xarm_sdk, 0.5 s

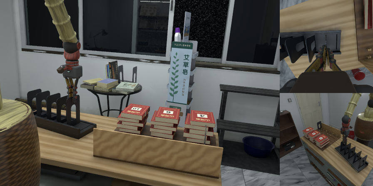R 607 -61 173, 1 -1 -100, -29 -96 0, 1. Base. Camera -595 -602 588, 95 15 -27, 17 -98 5
arm.set_servo_cartesian([607.5, -60.7, 173.4, 179.8, -0.5, -16.9])
arm.set_gripper_position(9)
base.move(0.0, 0.0, 0.0)

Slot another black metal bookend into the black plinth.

arm.set_servo_cartesian([607.8, -60.7, 165.0, 179.8, -0.5, -16.9])
arm.set_gripper_position(0)
base.move(0.0, -0.2, 0.0)
